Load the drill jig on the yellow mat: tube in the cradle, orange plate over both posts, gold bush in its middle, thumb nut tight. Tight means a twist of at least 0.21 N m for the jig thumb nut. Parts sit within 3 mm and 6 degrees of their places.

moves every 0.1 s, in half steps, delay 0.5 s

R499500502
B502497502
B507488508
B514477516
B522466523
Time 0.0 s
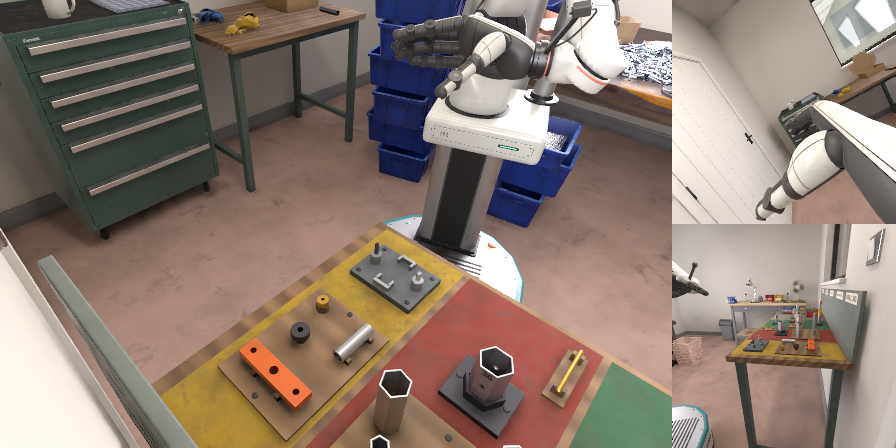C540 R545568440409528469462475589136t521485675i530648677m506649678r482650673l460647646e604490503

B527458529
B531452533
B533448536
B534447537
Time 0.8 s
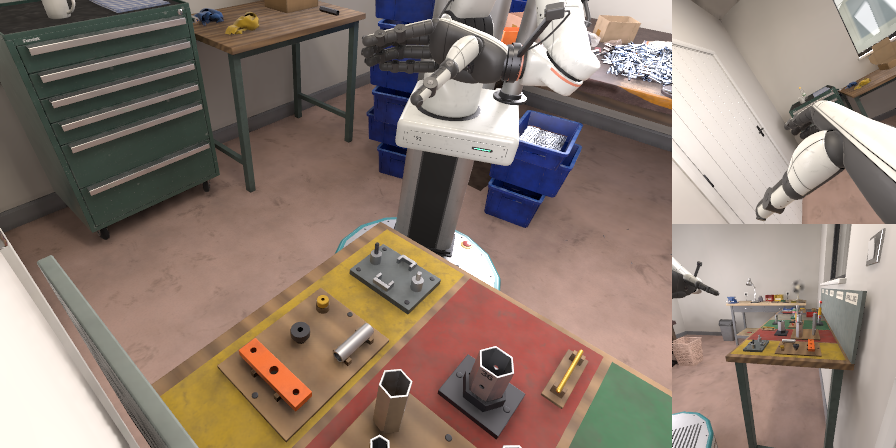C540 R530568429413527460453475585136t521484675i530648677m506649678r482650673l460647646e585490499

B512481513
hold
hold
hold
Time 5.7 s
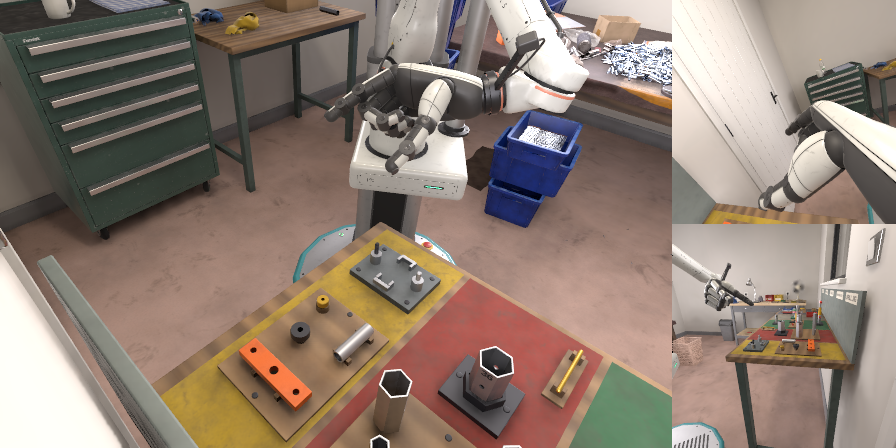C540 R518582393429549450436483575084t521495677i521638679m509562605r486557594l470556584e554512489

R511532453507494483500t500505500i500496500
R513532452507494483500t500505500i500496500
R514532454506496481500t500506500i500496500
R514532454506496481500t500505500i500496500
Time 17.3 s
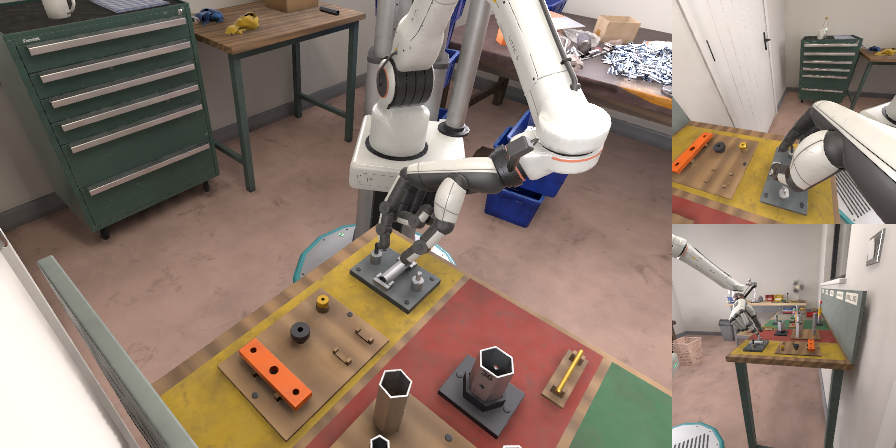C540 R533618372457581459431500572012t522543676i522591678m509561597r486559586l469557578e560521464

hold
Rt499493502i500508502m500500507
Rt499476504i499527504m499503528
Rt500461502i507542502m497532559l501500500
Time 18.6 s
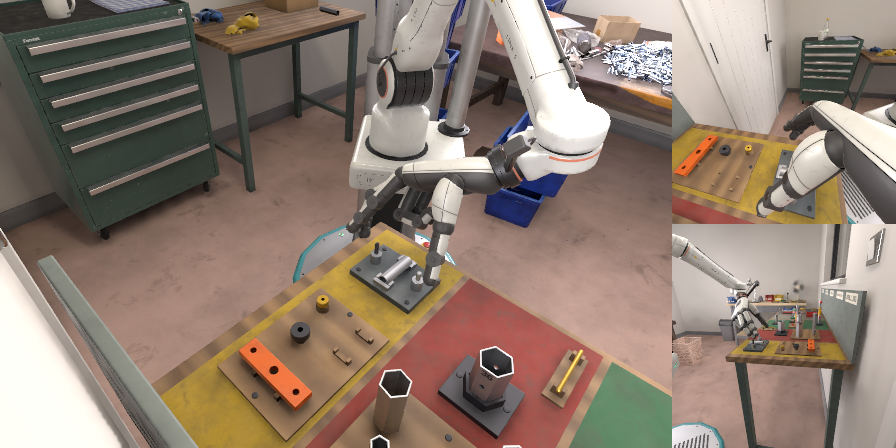C540 R531617370457580459431500572135t521486676i531647678m508638678r486557594l470556584e559521463

R473500480512474499500t500505500i500497500m500495500r500501500
R471498476513472501500t500502499r500500501l500500501
R470500475514470500500t500502500i500499499m500495500
R470500475514468500500i501498498m500495500
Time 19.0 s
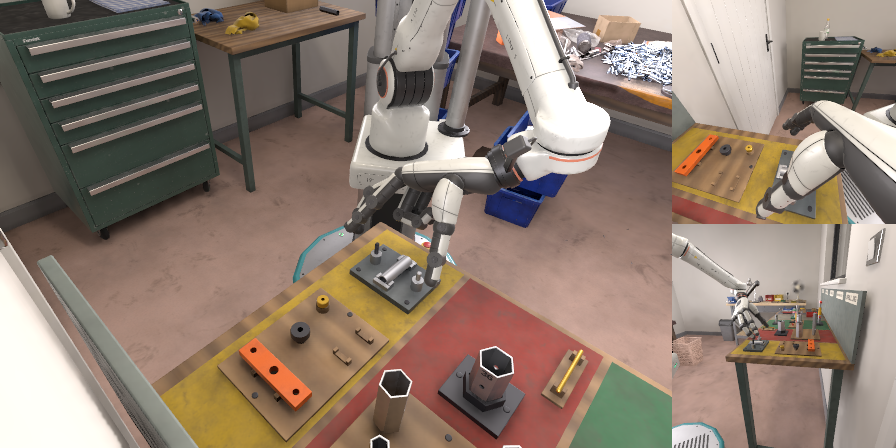C540 R530617370457580459430499571136t521487676i533646678m509645678r486557594l470556584e559521463

R469500473513468501500t500503500m500495500r500500499
R470500475512468499500t500506499i501509497m500495500
R470500475512468499500t500493498i500513498m500495500
R469498473513470501500i500510499m500495500
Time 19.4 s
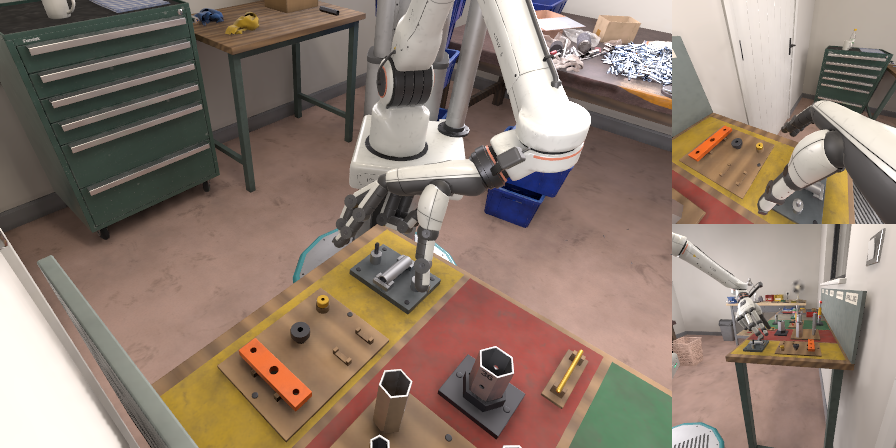C540 R525618365465584459418493557126t521492676i533637680m509642678r486558594l470556584e557520465

R470500472514468500500m500495500
R470500472513468501500t500498500m500495500
R470500472513470501500m500495500
R470500472513470501500m500495500
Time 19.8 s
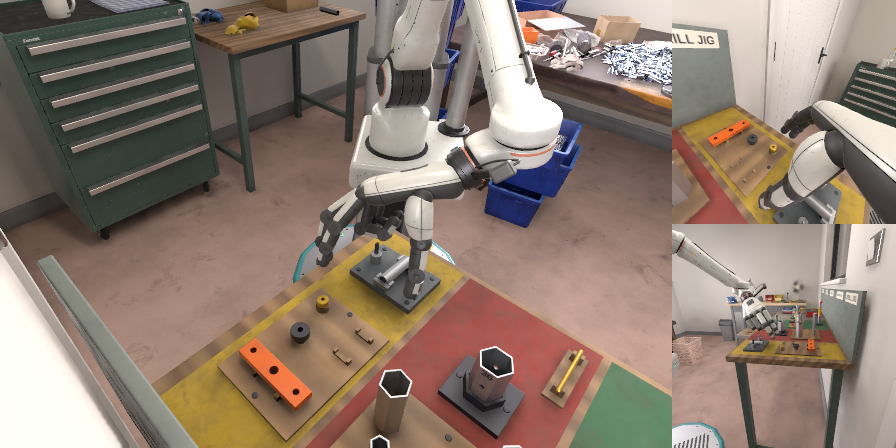C540 R519619359475589461407489534118t522497677i534637679m509636678r486557594l469555585e554519467

R470500472512468499500t500506501i500498500m500499500l501500499
R470498472512468499500t500512503i500495502m500498500r500500497l501500497
R470498472512470499500t500506500i500496500m500495500r500500501l501500500
R470500472513468501500t500507499i500492500r500500501l500500501
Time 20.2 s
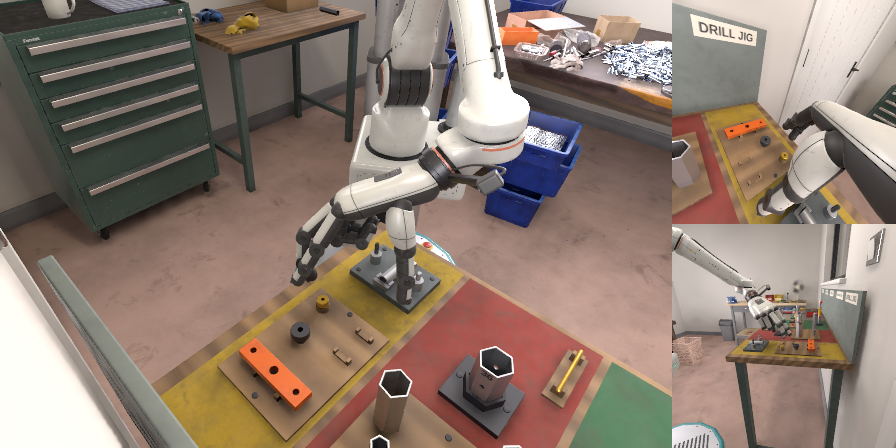C540 R513619352484593466401486510129t521488676i534647678m509630678r486557594l469555585e551518467

R472500471513468501500t500505498i500490499m500495500
R472500471512470499500t500509499i500490499m500495500
R472500471512470499500t500512500i500489500m500495500
R472500471512468499500t500513500i500487500m500495500
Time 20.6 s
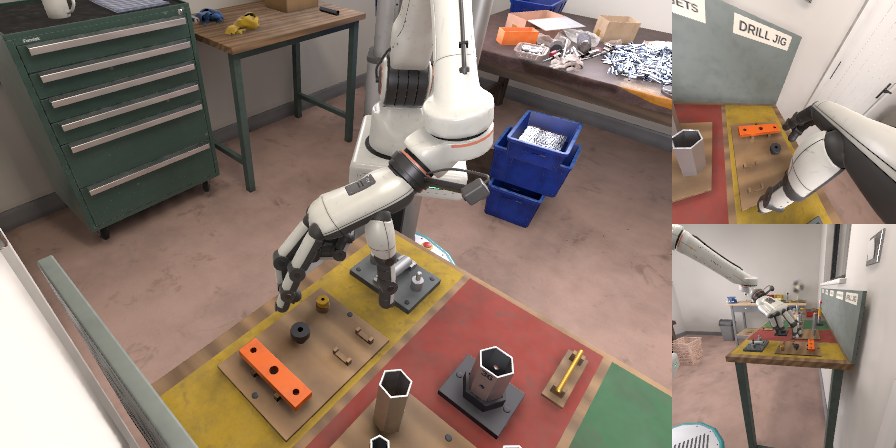C540 R507620346491596473402487485120t521493677i534644678m509626678r486557593l470556584e547519466

R472500471513468501500t500512500i500487500m500495500
R470500472512470499500t500511500i500488500m500495500
R474500474510474500500t500511500i500488500m500495500
R479498478507478500500i500495500m500495500
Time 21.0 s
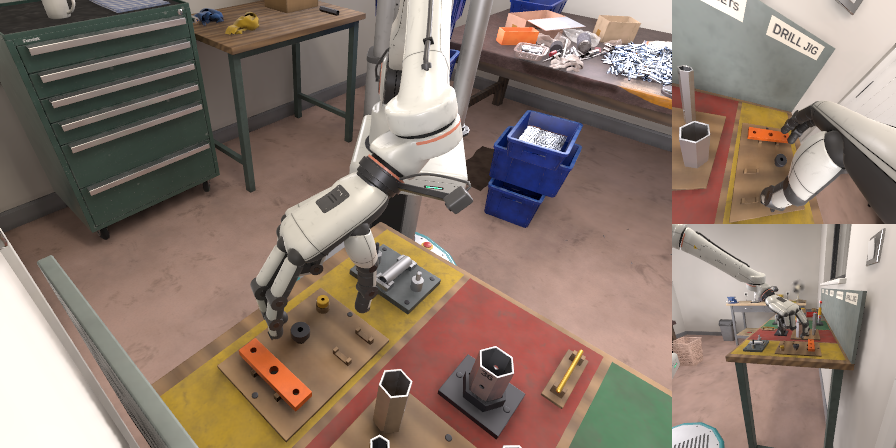C540 R502621340496598483409490461102t522503676i534632678m509620678r486557594l470555585e544520463

R486498483504482499500t500504500i500495500m500495500
R490498490504488499500t500502500i500495500m500495500
R493498493503492500500t500503500i500495500m500495500
R495500496t500503500i500495500m500495500
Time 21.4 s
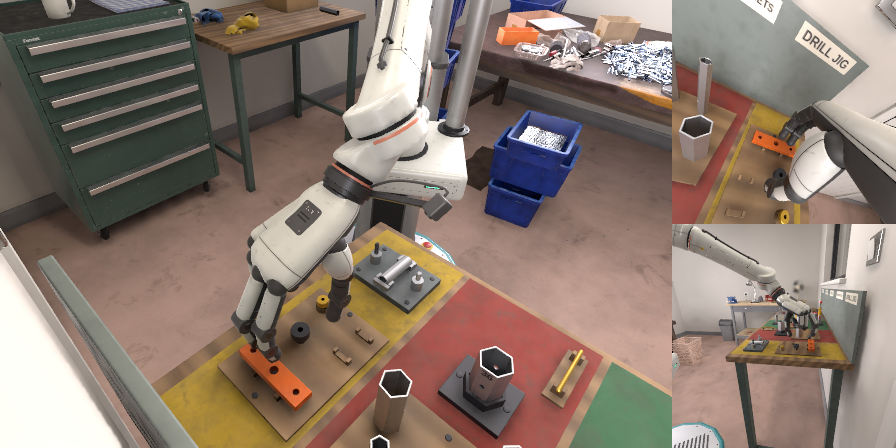C540 R496622334499600493420495440076t522517676i534617678m509613678r486557594l470555585e539524458

R497500500500498500500t500504500i500495500
R498498501500498500500t500504500m500498500
R498498501500498500500t499500500i500499500
Rt500505499i500498499m500496499r500500498l501500498
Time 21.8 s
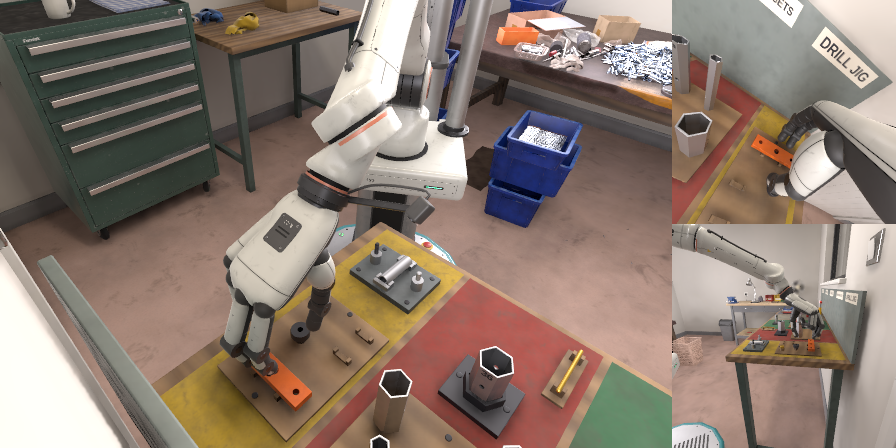C540 R492622330500600499430499429062t522525676i534609678m509607678r486557594l470555585e536527454

Rt500501500i500499500m500499500r499500500l501500500
Rt500505500i500498500m500498500r500500499l500500499
Rt501510499i500495500m500496499r500501497l500501497
Rt500499500i500501500m500502500r500500501l500500501
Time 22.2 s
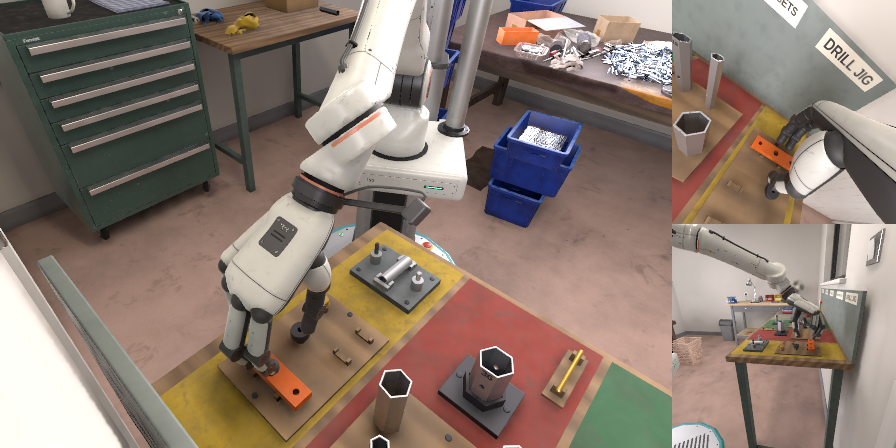C540 R491622329500600500432500427052t522529677i534602678m509602678r486557594l470555585e535527453

Rt500497500
R501496502t499494501m500504501l500500502
Rl501500500
hold
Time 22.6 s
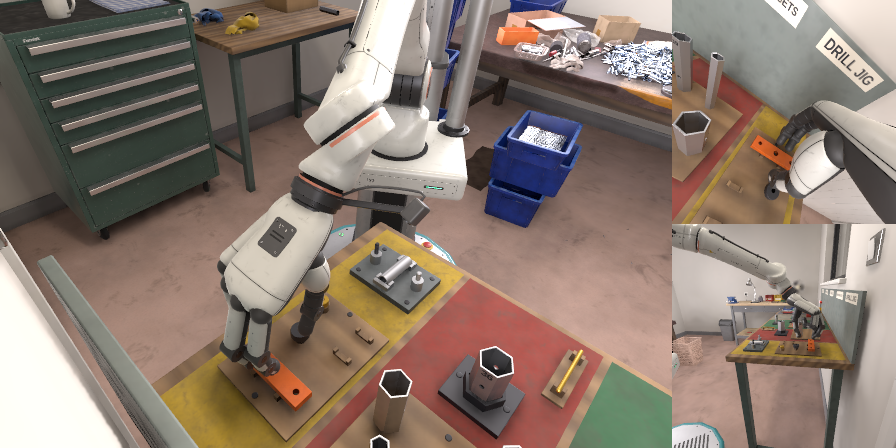C540 R491622329500600500432500427048t521532676i534601678m509600678r486557593l470555584e535527453

hold
R491506491t500502500i500501500
R483514483t500507499i500498500m500497499r500500499l500500499
R480524482t500502500i500499500m500498500r501500500l500500501
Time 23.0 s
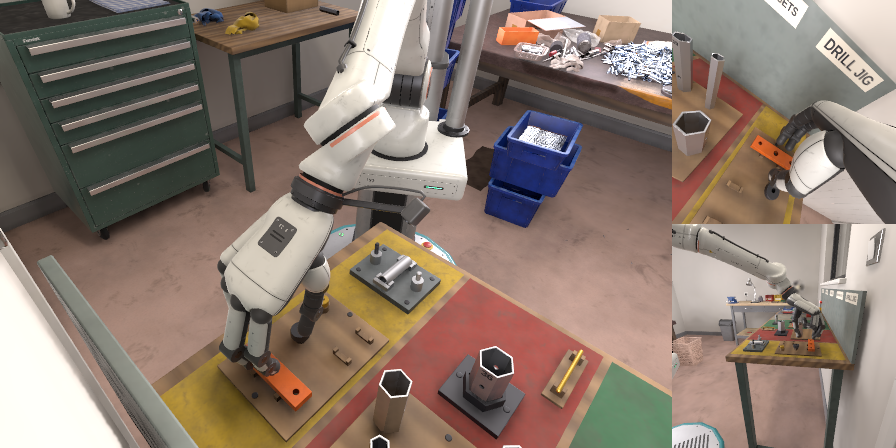C540 R491622329500600500432500427048t521532676i534602678m509602678r486557594l469556585e535527453

R482530485t500504499r500500499l501500500
R490530492t501509498i500496499m500496499r500501497l500500498
R496526498t500501500i500496500m500497500r499500500l501500500
R498518501t500501501m500495500r500500501l500500501
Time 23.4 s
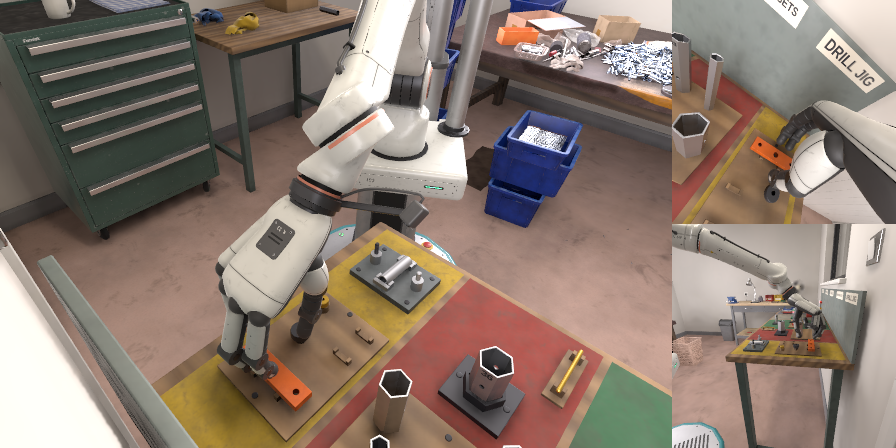C540 R490623328500600500432500427049t521532677i534602678m509602678r486557594l470556584e535528452

R500514503t499499502i500498501
Ri500497500m500496500
Rt500504500i500496500m500495500
Rt500506499i500495500
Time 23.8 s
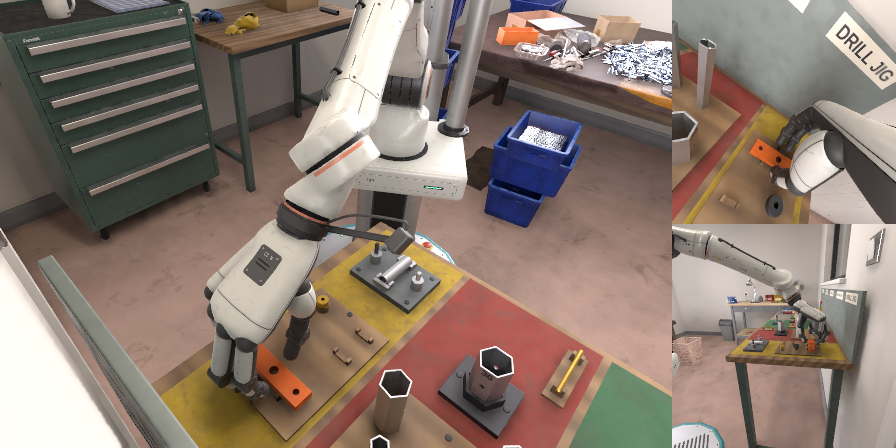C540 R487629325500600500432500427037t522540675i534599677m509598677r486557592l470556583e533532447

Ri500496500m500496500
Rt500500499i500496500m501500500
Rt500499500i500495500
Rt500502500i500499500m500498500
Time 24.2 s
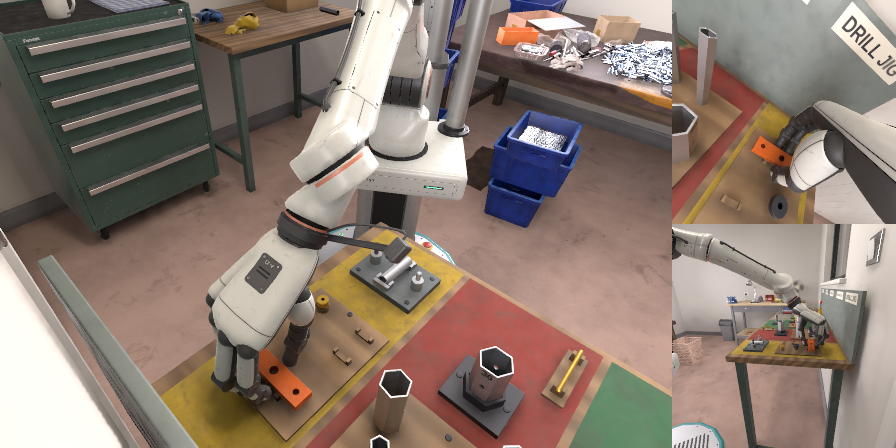C540 R487632325500600500432500427034t521539677i534595678m509594678r486557594l470556585e532533446

Rt501511498i499497499m499495498r500500497l500500497
Rt502519495i499495498m499492497r500500496l501500496
R498492501t502520494i499493497m499491496r500500496l501501496
R498482501i499491498r500500496l501501496
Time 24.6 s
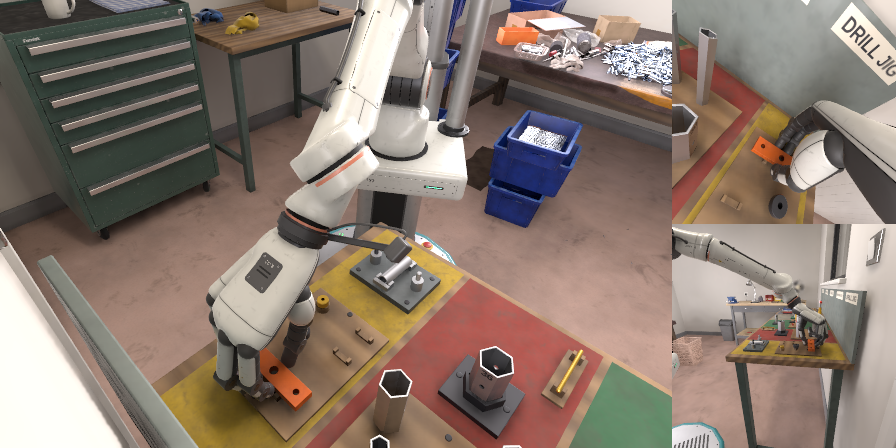C540 R487632325500600500432500427028t521541676i534591678m509591678r486557594l470556585e533533447

R501462502m500491497r500500496l501501496
R506444505i499491498r500501496
R519432521t501517495r500501496l500501497
R533434536m499490496r500501496l500501497
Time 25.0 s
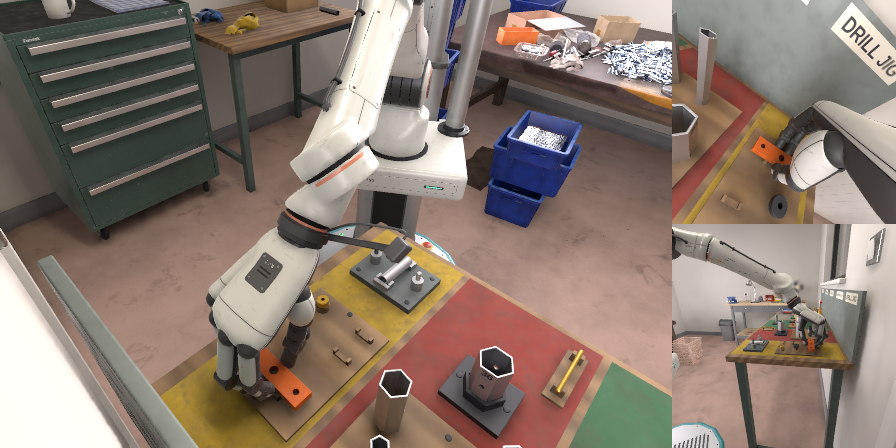C540 R487632325500600500432500427025t522544676i533590678m509590678r486557591l470556582e533533447

R549454556
R564480570r499501496l500501497
R571494577
R573496579
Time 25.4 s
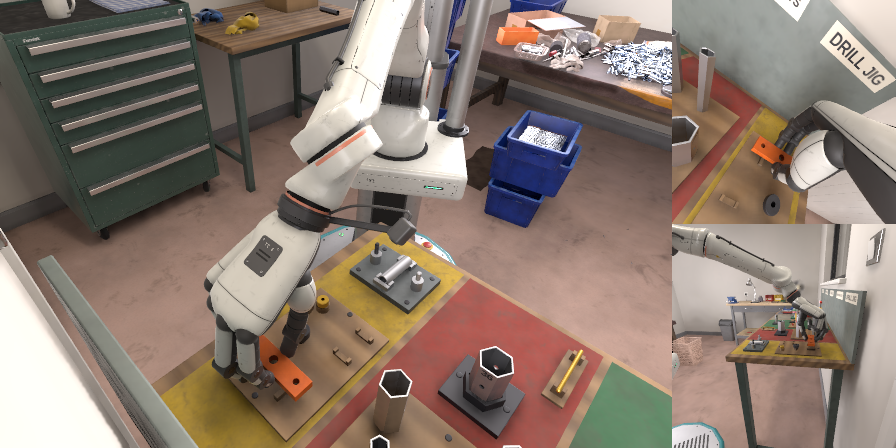C540 R488624326500600500432500427025t522544676i534590678m509590678r486557586l470557578e533531449

R571498580r500502499l500501499
R573498579
R574498580
R571498577r499502499
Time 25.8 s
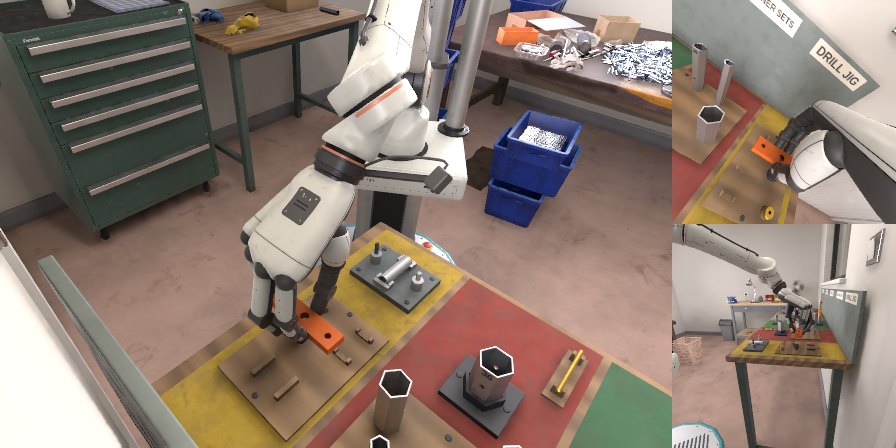C540 R499616338499600499432499427025t522544676i534590678m509590678r486558581l469558574e539522461

R565498572502500496500
R557498563
R547500553
R536504541
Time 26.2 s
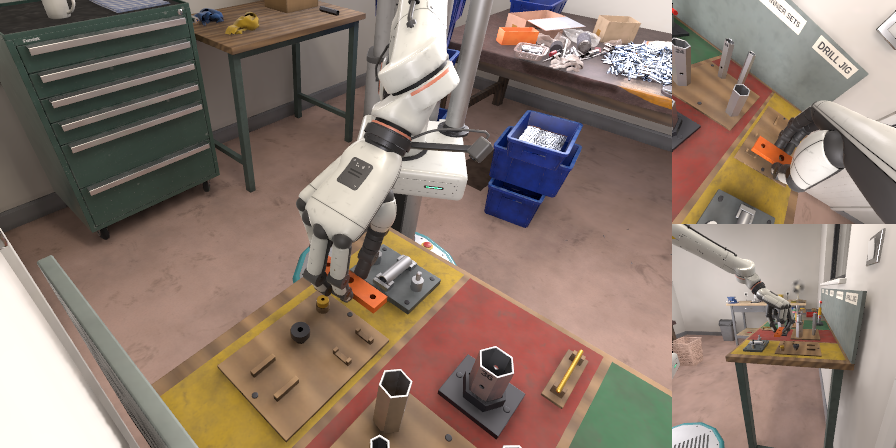C540 R515616355499600499432498427025t522544676i534590678m509590678r486560580l469560573e545515477

R525508529
R517510520
R510510510
R503508505
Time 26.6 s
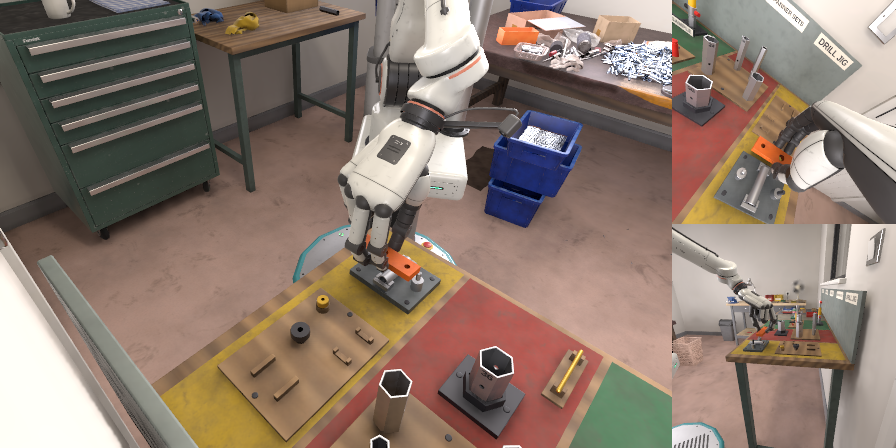C540 R529616369500600498432499427025t522544676i534590678m509590678r485561579l469560572e548512492

R501504502
R501502502
R500502503
hold
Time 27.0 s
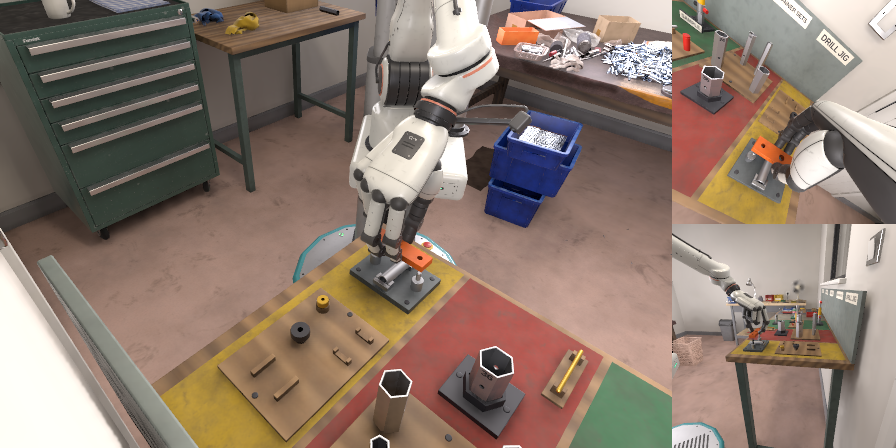C540 R534618375500600499432500427025t522544676i534590678m509590678r485561579l469560572e549511497

R498498501
hold
Rt500517495i498491497
hold
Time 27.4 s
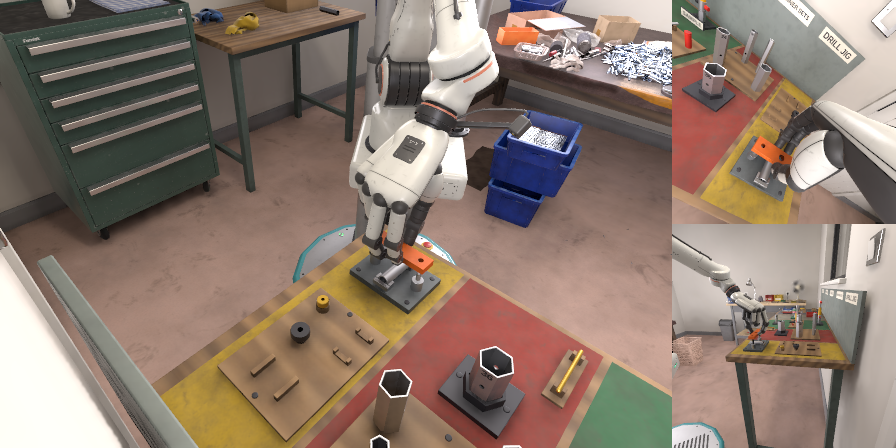C540 R534620375501600499432500427025t522544676i534590678m509590678r485561579l469560572e549511497

hold
R500502500500498500500
R503508500500496500500
R501512502
R500510500
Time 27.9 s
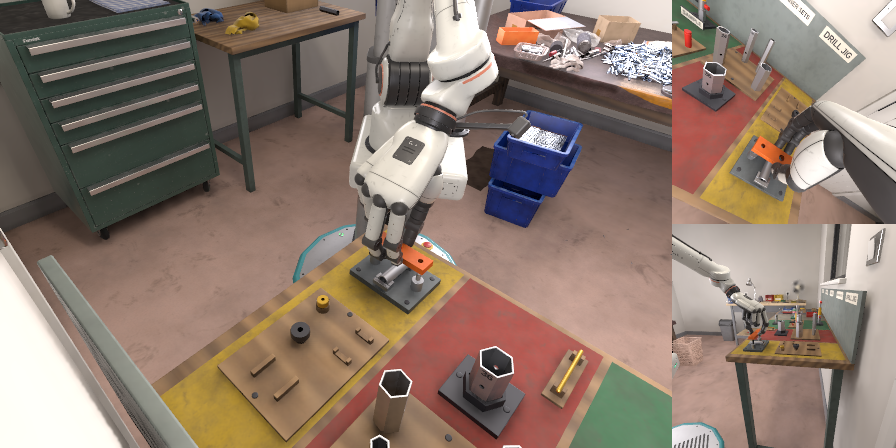C540 R534620375501600500432500427025t521544676i533590678m509590678r485561579l469560572e549511497

R498506501
hold
R500496503
hold
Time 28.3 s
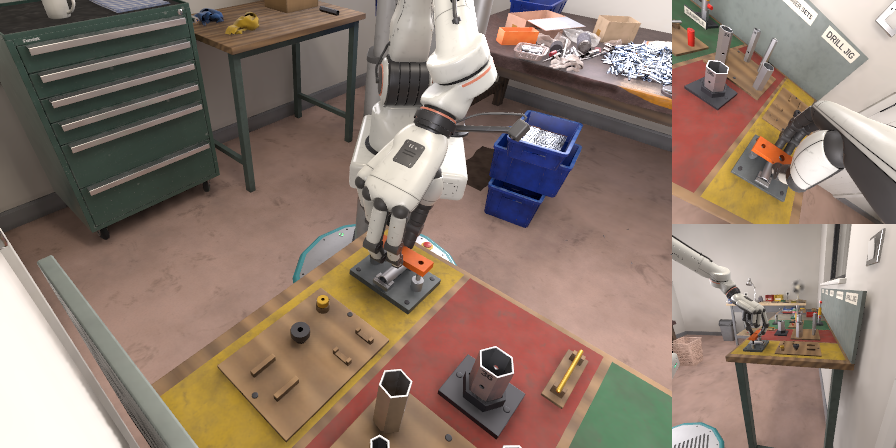C540 R535622375501600500433500426025t521544676i533590678m509590678r485561579l469560572e549511496

hold
R500504500
R500512500
R501516502
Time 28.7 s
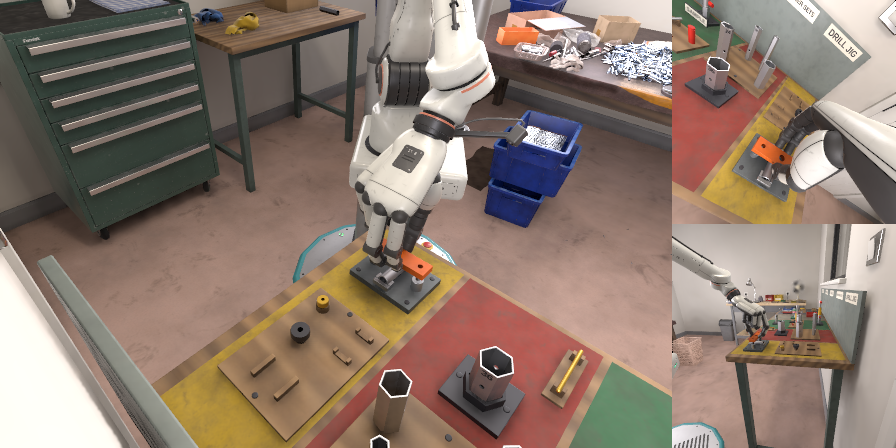C540 R534623375501600500433500426025t521544676i533590678m509590678r485561579l469560572e549512495

R500514503
R500508503
hold
hold
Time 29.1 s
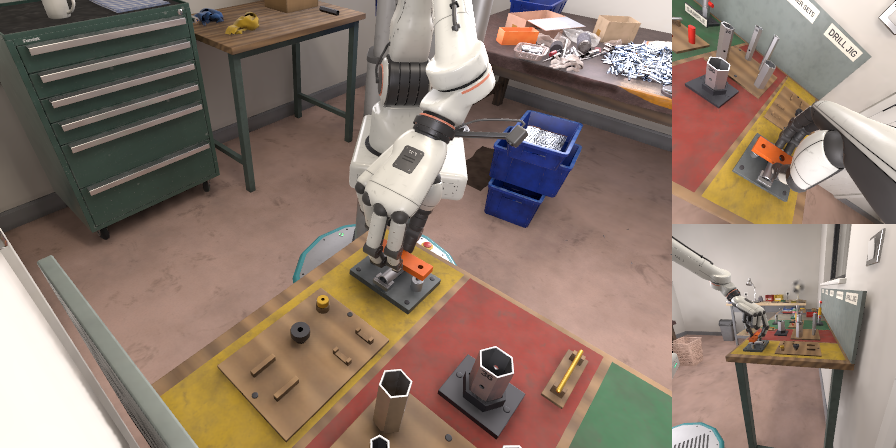C540 R535624375501600500433500426025t521544676i533590678m509590678r485561579l469560572e549512495

hold
Rt500508498i500495499m500495498
Rt499500500i500499500m500499500
R498494501t500499500i500501500m500501500
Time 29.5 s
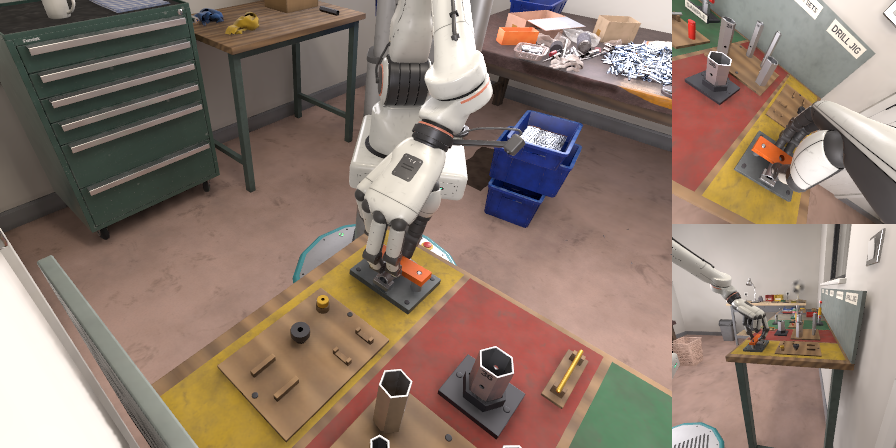C540 R535627375501600500433500426025t521544676i533590678m509590678r485561579l469560572e549512493

Rt500499500i500502500m500502500
R501490502t500498500i500502500m500502500
R501488502t500497500i500503500m500503500
R498488501t500495500i500504500m500505500r500497504l501497503
R498492501t501495500i500504500r501496505l500498504
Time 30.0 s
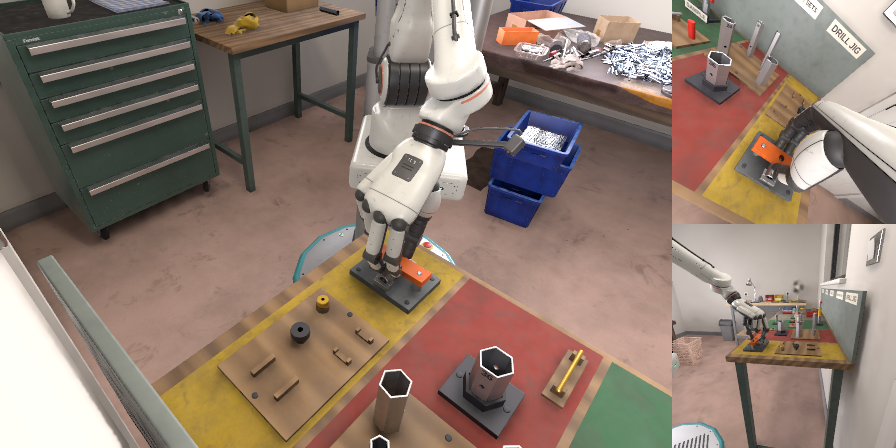C540 R535627375501600500433500426027t521542676i533591678m509590678r485561579l469560572e549512493

Rm500503500r500497509l501497508
Rr500499506l501499505
hold
Rr500500503l501500502
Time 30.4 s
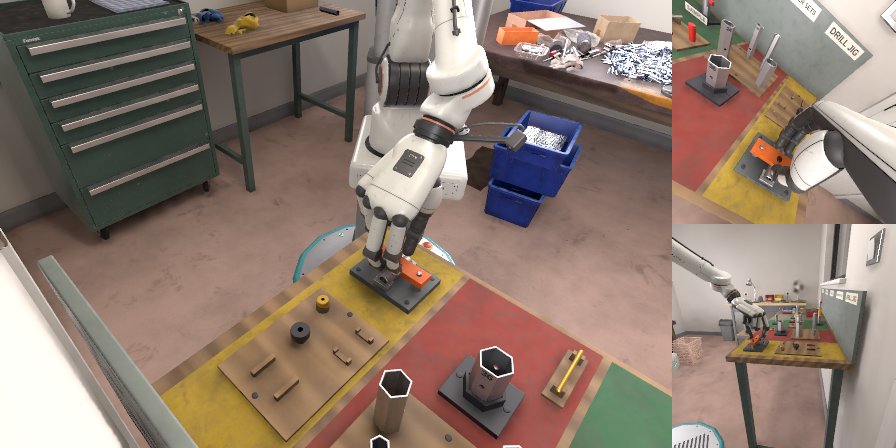C540 R535625375501600500433500426032t520540676i533593678m509593678r485561579l469560572e549512494

Rr500500503l500500502
Rr500500503l500500502
R498498501r500500503l500500503
Rr500500503
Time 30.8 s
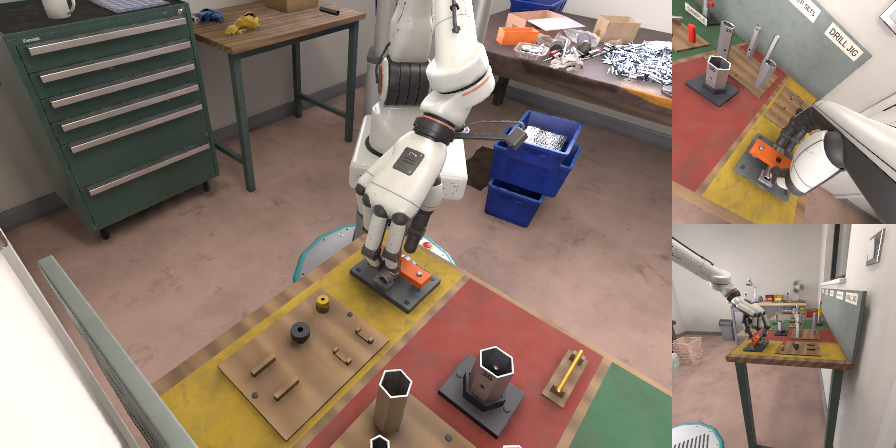C540 R535624375501600500433500426039t521536676i533597678m509597678r486557588l469556580e549512494

Rr500500502
R498500501l501499501
hold
hold
R498482501t500501500i500499500m500499500
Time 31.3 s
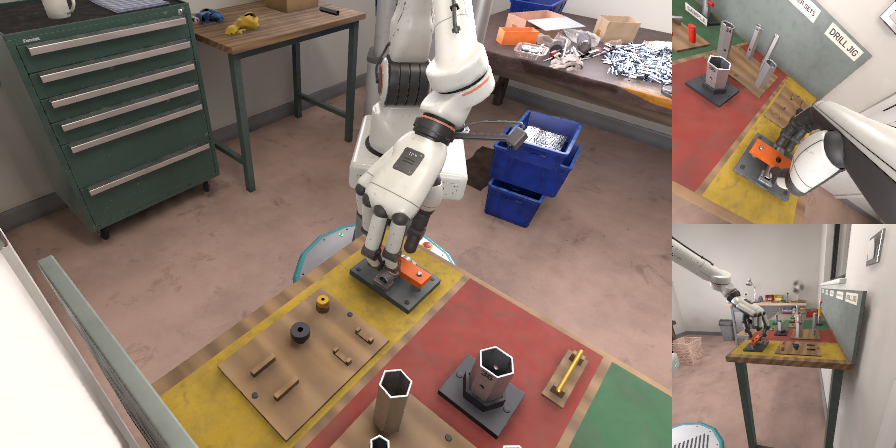C540 R535624375501600500433500426040t521536676i533597678m509597678r486557592l469556583e549512494

R494466499t500505499i500497499m500497499r500500498l500501498
R479468491498502501500t500501500i500499500m500499500r500500499l500501500
R462482480t500504499i500498499m500498499r500500499l500500499
R442498470t500506499i500497499m500497499r500501496l501500497
R427506463500500503500t500499500i501500500m501500500r500500501l501500501
R425510463t500501500i500500501m500499500r500500501l501500500
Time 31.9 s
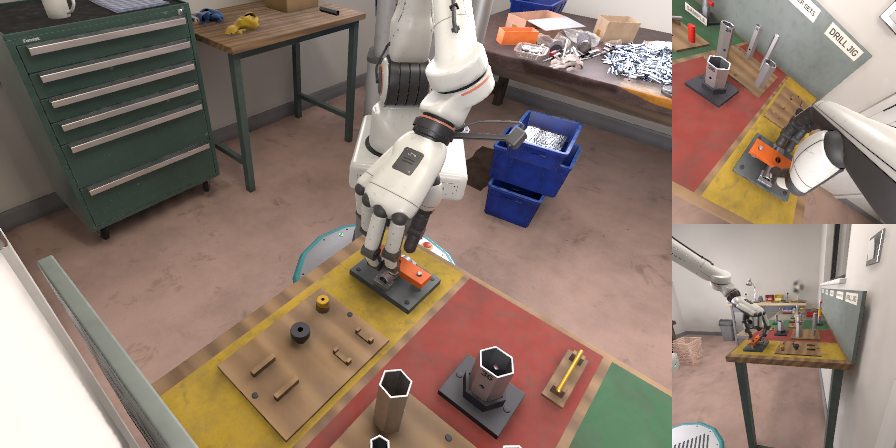C540 R535623375501600500433500425039t521536676i533597678m509597678r486557594l470555585e549512495

R433508467497502502500t500496501i500501501m500501501r500500503l500500502
R447506474t500500501i500501500
R460504482t500498501i501500500r500500501l500500501
R472502488
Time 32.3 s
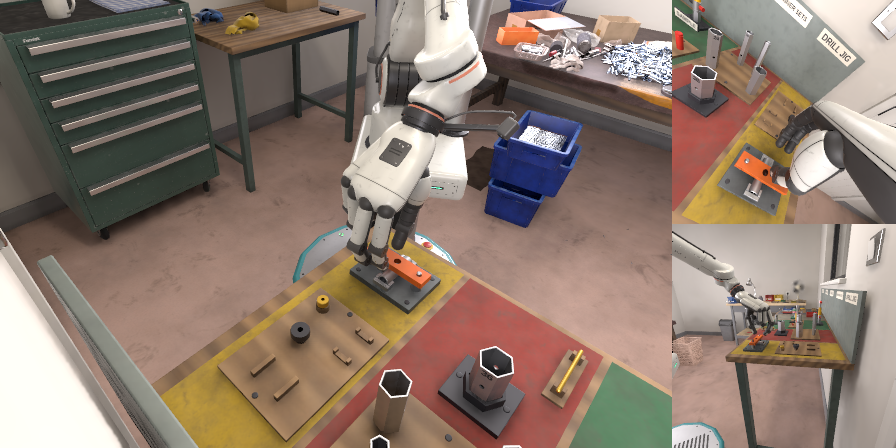C540 R527619370500600499433500426032t522541675i533594677m509594677r486557592l470556583e548512493

R480502492
R488500494i499500500
R493498497
R496498501500502503500
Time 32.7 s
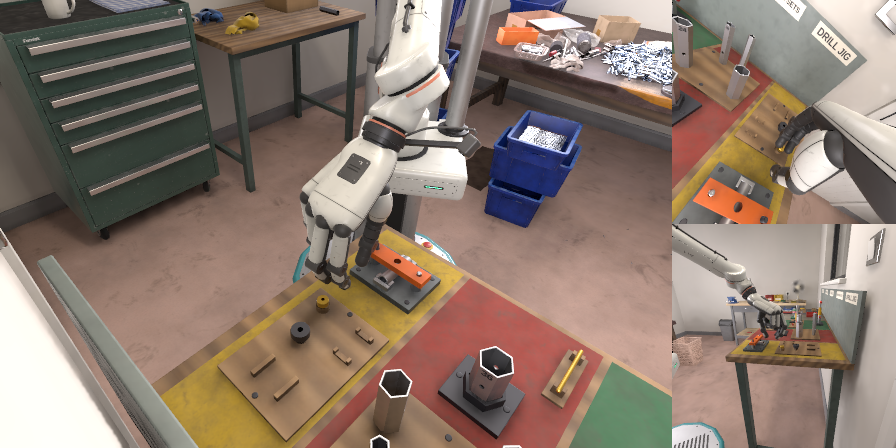C540 R512621363500600499432499426034t521539676i533594678m509594678r486557593l470556584e546513484

hold
R498500501
hold
hold
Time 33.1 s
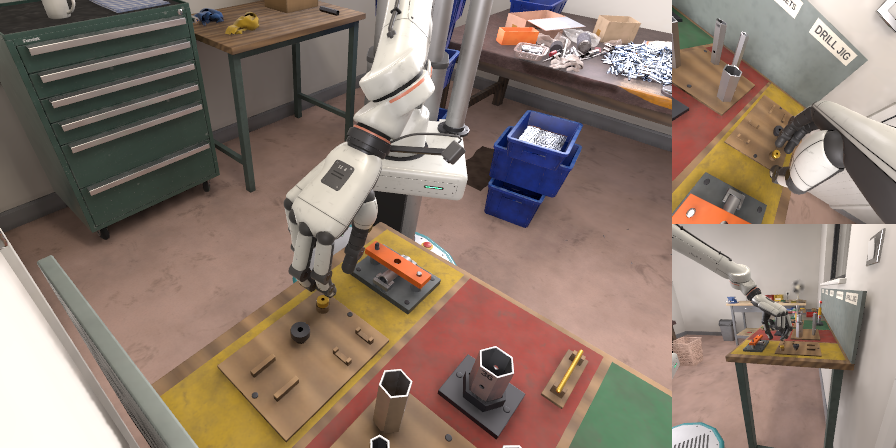C540 R508622360499600499432498426034t521539677i534594678m509594678r486557594l470556585e544514481

hold
R489512491
R480524482
R481536484499500498500
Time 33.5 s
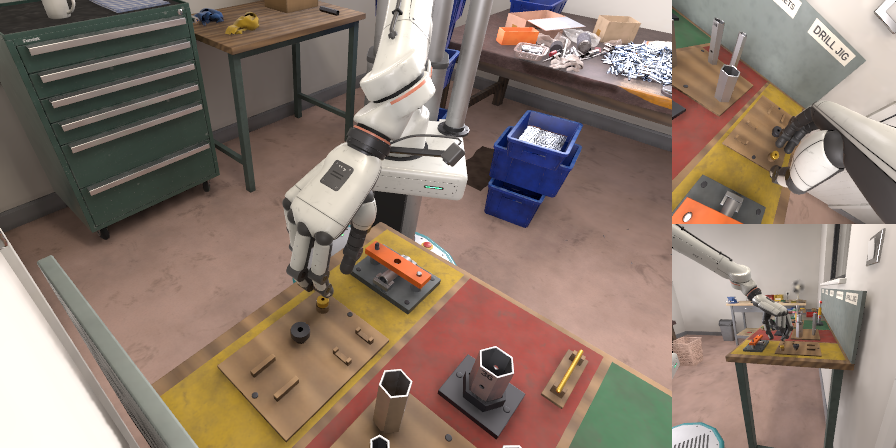C540 R507622360498600498432497427035t521539677i533595678m509594678r486557594l470556585e544514481

R489536491t500503500i500497500m500497500
R494532499t500505500i500495500m500495500
R498522501t500505500m500495500
R501510502t500505500i500495500m500495500
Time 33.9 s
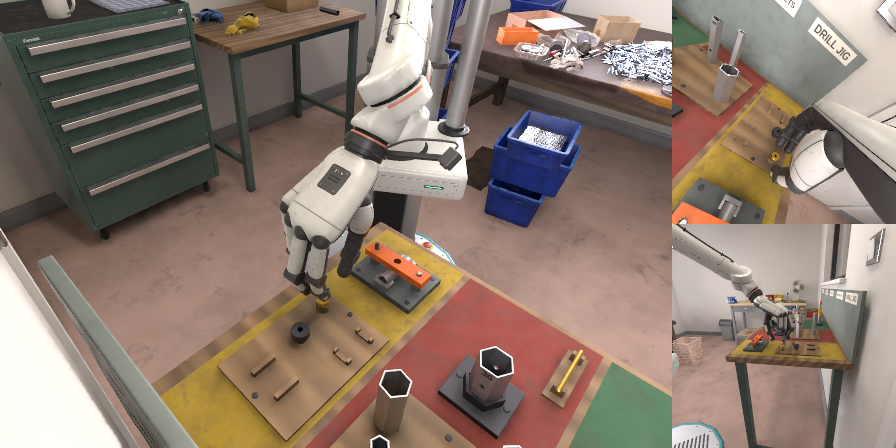C540 R505624359498600499432498427035t521539677i533595678m509594678r486557594l470556585e544514479

Rt500504500i500495500m500495500
Rt500504500i500495500m500495500
Rt500504500i500495500m500495500
R500498503t500504500i500495500m500495500
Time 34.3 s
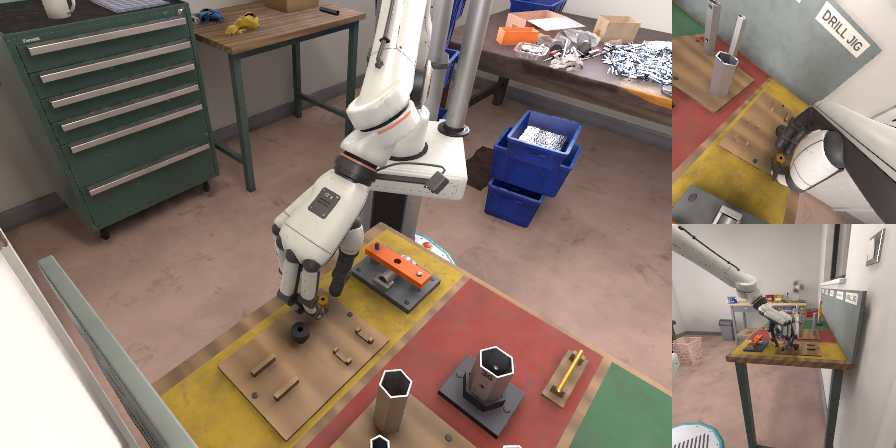C540 R503632356499600498432498427028t521542677i533591678m509591678r486557594l470556585e542516473

Rt500501500i500495500m500499500
Rt500499500i500495500
Ri500495500
Ri500494500
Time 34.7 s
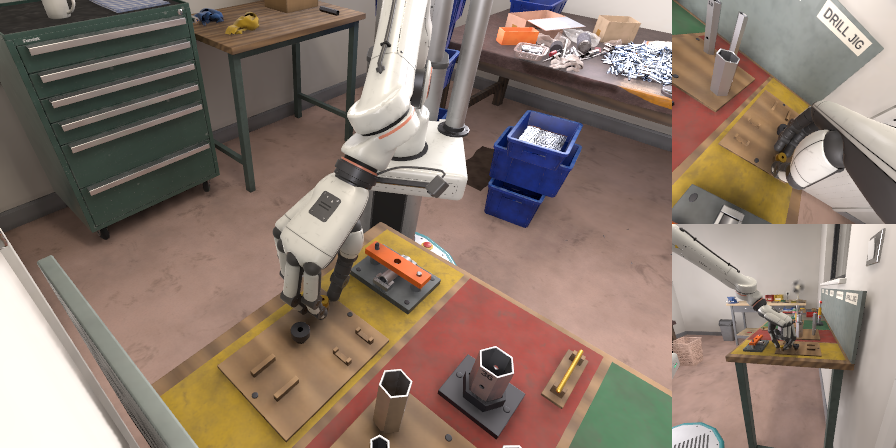C540 R503632356498600498432497427017t522547677i533585678m509585678r486557594l470556585e542517473

Rt500504499i500498499m500498499
R500498503t500508498i499498498m500496498r500500497l500500497
R500494503t500506499m500497499r500500496l501500496
R500488503t500506499m500497499r500500496
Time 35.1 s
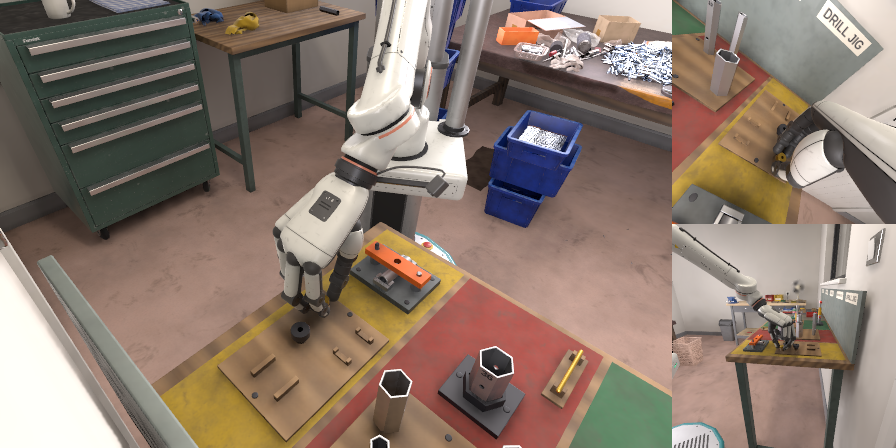C540 R503632356498600498432497427013t522547677i533580678m509584678r486557594l470556585e542517473

R500480500t500506498i500497499r500500496l501501496
R501474502t501507498m500496498r500500496
R502460503r500501496l501501497
R509448509r500501496l500501497
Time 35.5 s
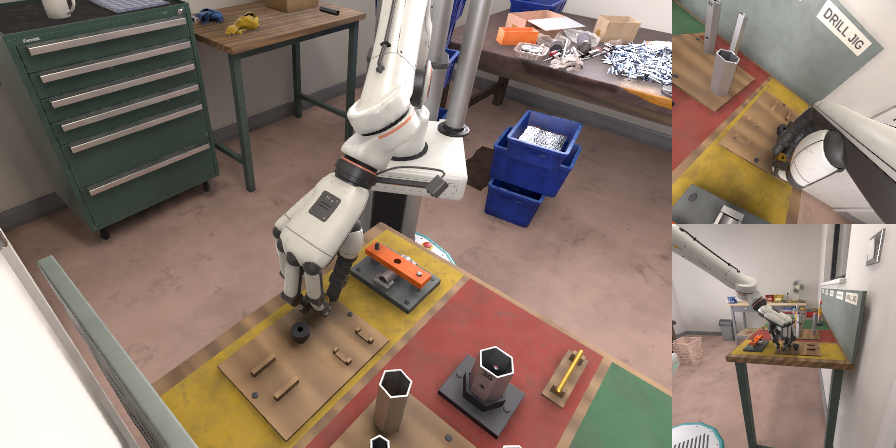C540 R503632356498600498432497427011t522548677i533578678m509583678r486557592l470556583e542517473

R528446519i499497499r500501496l500501497
R551452530r500501496l500501497
R572468543t500508498m499495498r499501497l500501497
R582486550r499501497
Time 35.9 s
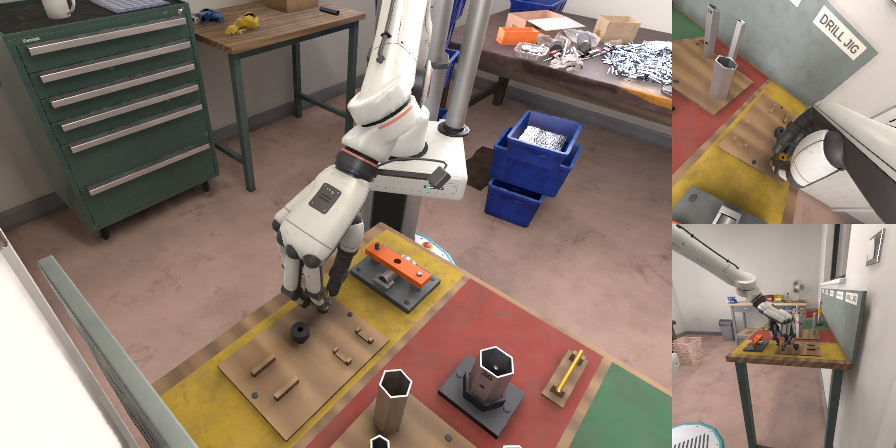C540 R503628356498600498432497427010t521549676i534578678m509583678r486557587l470557579e542516474

R583498552t501510497i499496499m499494498r499502498l500501498
R574500546
R560502536r500502499
R547506528
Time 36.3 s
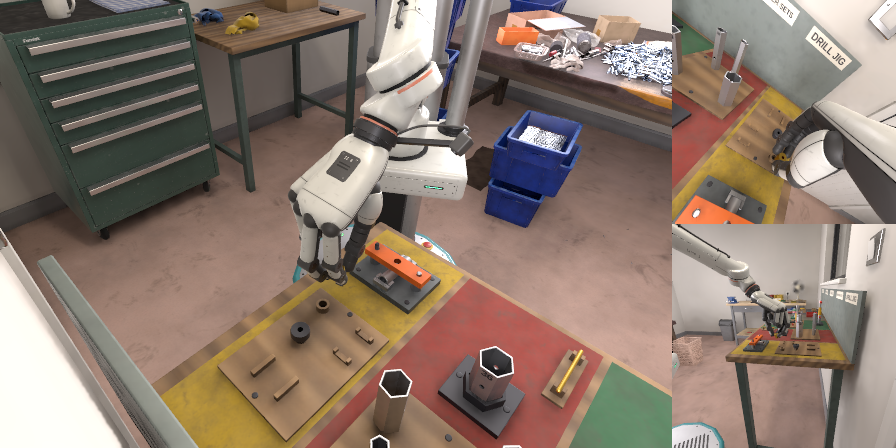C540 R511617361498600497432497427010t522549676i534578678m509583678r486558582l470558575e545513483

R531510520
R520512515
R510510508502498499500
R505510504t500505499i499498499m500495498
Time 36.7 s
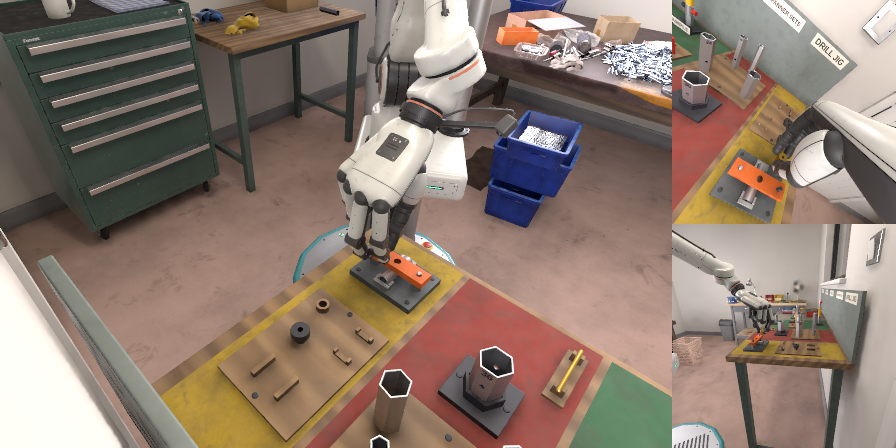C540 R528617371498600497432496427009t522550676i534578678m508583678r486560580l469559573e548512494

R502508503
R500506503
R498504501t500507498m500496498
hold
